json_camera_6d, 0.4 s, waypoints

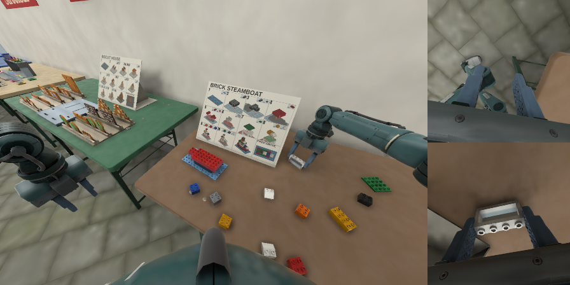R 367 73 620, -21 82 53, 55 54 -64, 63. L -366 158 398, 0 77 64, 52 -55 65, 41. Base. Head 0 40. Camera 1259, 0 -77 -64
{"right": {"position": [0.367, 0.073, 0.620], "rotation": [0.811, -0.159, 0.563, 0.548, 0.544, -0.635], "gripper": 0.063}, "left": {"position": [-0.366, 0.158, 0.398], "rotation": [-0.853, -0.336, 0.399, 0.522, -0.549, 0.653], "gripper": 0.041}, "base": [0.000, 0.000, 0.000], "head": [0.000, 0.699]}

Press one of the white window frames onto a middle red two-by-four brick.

{"right": {"position": [0.318, 0.080, 0.564], "rotation": [0.806, -0.163, 0.568, 0.555, 0.540, -0.632], "gripper": 0.053}, "left": {"position": [-0.367, 0.158, 0.398], "rotation": [-0.850, -0.342, 0.401, 0.527, -0.546, 0.651], "gripper": 0.041}, "base": [0.000, 0.000, 0.000], "head": [-0.006, 0.700]}
